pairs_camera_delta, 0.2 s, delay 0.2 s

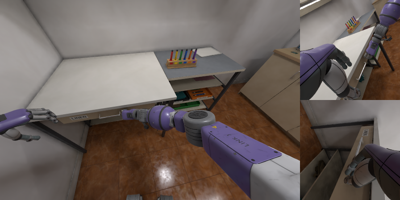R -155 98 729, -15 -9 98, -98 15 -14, 3, tips 15 38 125, 21 56 126, 4 56 125, -14 62 124. L -401 110 383, 14 49 86, -55 76 -34, 61, tips 15 -9 124, 21 -84 126, 4 -85 125, -13 -86 122. Base. Head 0 49. Camera 1332, 0 -66 -75

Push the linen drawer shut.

R: position x=+18 y=+35 z=-37 rotation rx=-2.2 ry=+1.1 rz=+0.6 grip=+5 thumb thumb_x=+0 thumb_y=-5 thumb_z=+0 index index_x=+0 index_y=+5 index_z=+0 middle middle_x=+0 middle_y=+4 middle_z=+0 ring ring_x=+0 ring_y=+3 ring_z=+0 | L: position x=-1 y=-1 z=+1 grip=+19 thumb thumb_x=+0 thumb_y=+10 thumb_z=+0 index index_x=+0 index_y=-10 index_z=+0 middle middle_x=+0 middle_y=-9 middle_z=+0 ring ring_x=+0 ring_y=-9 ring_z=+0 | base forward=+0 left=+0 turn_left=+0.0 | head pan=+0.1 tilt=+0.0
